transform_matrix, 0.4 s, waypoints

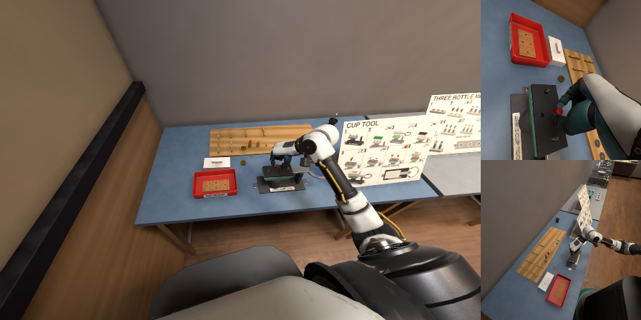R 432 -282 122, 1 1 -100, 71 71 2, 2, tips 15 35 124, 16 59 126, 7 45 63, -10 43 56, -22 41 51. Base. Head -15 50. Camera 66 -25 663, 62 -16 -77, -26 -97 0
matrix: -0.709 0.705 0.012 0.432 0.706 0.709 0.014 -0.282 0.001 0.019 -1.000 0.122; gripper: 0.002; thumb: 0.015 0.035 0.124; index: 0.016 0.059 0.126; middle: 0.007 0.045 0.063; ring: -0.010 0.043 0.056; little: -0.022 0.041 0.051
base: 0.000 0.000 0.000
head: -0.263 0.872

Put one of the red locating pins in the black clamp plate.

matrix: -0.709 0.706 0.012 0.433 0.706 0.708 0.014 -0.282 0.001 0.019 -1.000 0.134; gripper: 0.012; thumb: 0.015 0.027 0.124; index: 0.015 0.066 0.126; ring: -0.010 0.042 0.057; little: -0.022 0.041 0.052
